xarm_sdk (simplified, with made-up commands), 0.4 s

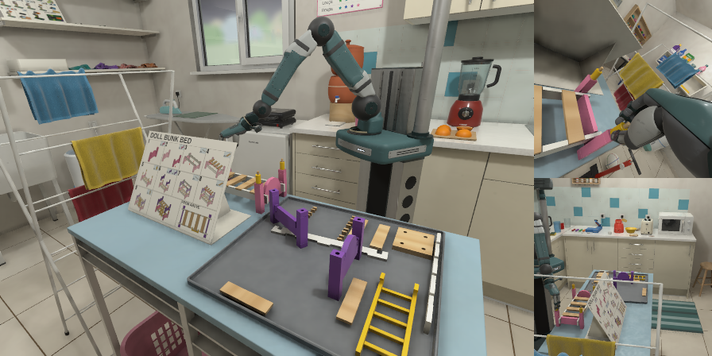R 617 -180 133, 21 -12 -97, 93 -27 23, 11, tips 15 35 124, 21 60 125, 4 61 126. Base. Camera 850 930 462, -32 -87 -37, -93 36 -4
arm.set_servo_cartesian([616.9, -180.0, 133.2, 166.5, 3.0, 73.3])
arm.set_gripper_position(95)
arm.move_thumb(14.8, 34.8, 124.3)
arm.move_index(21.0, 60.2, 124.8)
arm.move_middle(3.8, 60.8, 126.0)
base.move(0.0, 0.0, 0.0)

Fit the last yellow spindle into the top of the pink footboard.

arm.set_gripper_position(118)
arm.move_thumb(14.9, 32.7, 124.3)
arm.move_index(21.0, 62.4, 124.7)
arm.move_middle(3.7, 63.0, 126.1)
